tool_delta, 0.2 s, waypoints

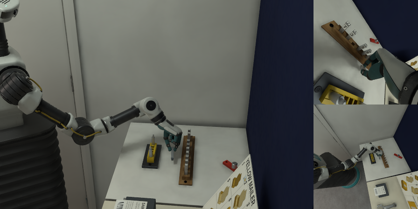R 61 1026 1457, -2 96 -27, 99 -1 -10, 1, tips 15 34 125, 17 56 126, 7 45 63, -10 42 56, -22 41 51. Base. Camera 1081, -1 48 88, 100 1 0

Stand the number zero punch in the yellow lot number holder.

R486496497504512516499t502515495i502484494r500500500l500500500 B500500500
